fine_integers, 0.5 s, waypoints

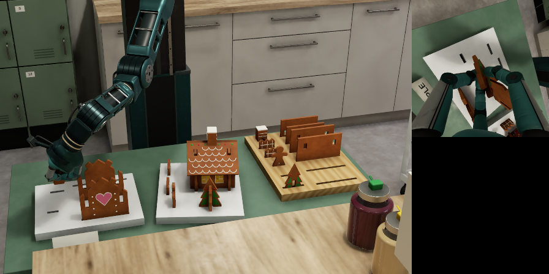R 415 -400 151, -52 -15 -84, -50 85 16, 4, tips 0 -8 151, 14 8 153, -6 4 152. Base. Camera 1893 -441 1030, -84 26 -47, 30 95 -1
41481,-40032,15134,7374,-24604,-51,375,0,-759,15095,1364,787,15298,-622,359,15193,0,0,0

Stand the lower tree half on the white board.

40297,-43686,8658,6819,-29704,-257,0,0,90,14703,-183,-82,14423,669,-378,14315,0,0,4
